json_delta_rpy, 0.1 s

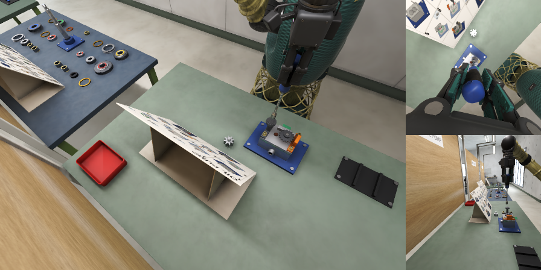R 700 -15 346, 0 0 -100, -99 -16 0, 31. Base. Camera 1113 -22 674, -44 -29 -85, -43 90 -8

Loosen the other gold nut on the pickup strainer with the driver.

{"arm": {"position": {"x": -2.2, "y": 0.3, "z": -0.4}, "rotation": {"roll": -0.1, "pitch": -0.4, "yaw": -10.8}, "grip": 0.00}}
